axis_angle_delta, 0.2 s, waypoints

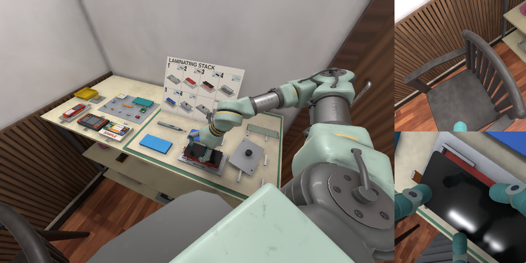R 390 -260 76, 31 21 -93, -78 -51 -38, 68, tips 0 -41 147, 37 21 147, -37 21 147. L 353 488 335, 79 20 -58, 35 -92 16, 142, tips 0 82 147, 71 -41 147, -71 -41 147. Base. Head -33 47. Camera 91 -45 576, 57 -38 -73, -55 -83 0

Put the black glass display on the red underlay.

right position: -0.1 -0.2 -2.4; rotation: 0.80 0.22 -0.55 0.9; gripper: 5.3; thumb: 0.0 0.0 0.0; index: -0.8 -0.1 -0.1; middle: 0.7 -0.1 -0.1
left position: 0.0 0.0 0.0; rotation: -0.62 -0.75 0.24 0.1
base: 0.0 0.0 0.0
head: 0.5 -0.2
